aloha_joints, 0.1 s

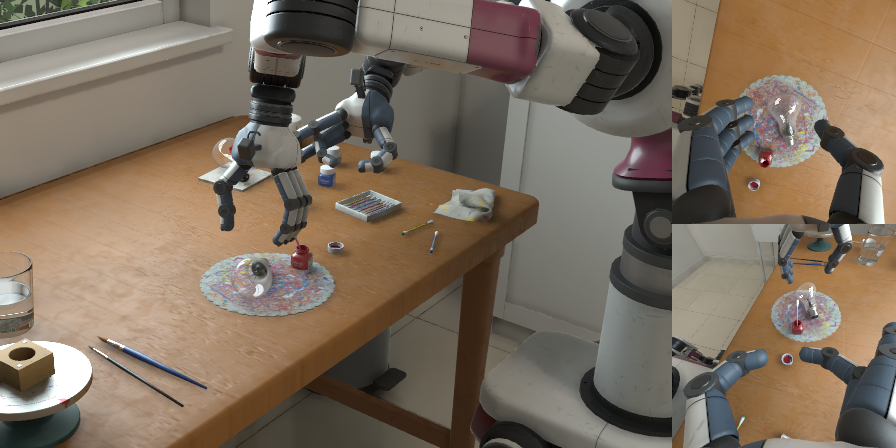R joints 89 19 85 86 -48 -42 20, 510 144 129, -27 82 -51, 95 31 0, 32, tips 0 -26 129, 23 103 129, 0 24 131, -23 102 129. L joints 128 54 46 111 90 77 67, 505 366 107, -7 25 -97, 97 26 0, 71, tips 0 46 145, 23 -43 147, 0 -43 147, -23 -43 147. Torso joints 147. Camera -349 1394 717, 52 -75 -41, -81 -59 4
[2.242, 0.946, 0.796, 1.944, 1.564, 1.345, 1.173, 0.56, 0.000, 0.046, 0.145, 0.023, -0.043, 0.147, 0.000, -0.043, 0.147, -0.023, -0.043, 0.147, 1.553, 0.333, 1.480, 1.498, -0.829, -0.729, 0.351, 0.26, 0.000, -0.026, 0.129, 0.023, 0.103, 0.129, 0.000, 0.024, 0.131, -0.023, 0.102, 0.129, 0.147]

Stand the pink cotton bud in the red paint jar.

[2.301, 0.946, 0.816, 1.946, 1.617, 1.402, 1.151, 0.57, 0.000, 0.046, 0.145, 0.023, -0.042, 0.147, 0.000, -0.044, 0.147, -0.023, -0.043, 0.147, 1.554, 0.333, 1.479, 1.498, -0.830, -0.729, 0.352, 0.26, 0.000, -0.026, 0.129, 0.023, 0.102, 0.129, 0.000, 0.024, 0.131, -0.023, 0.102, 0.129, 0.147]
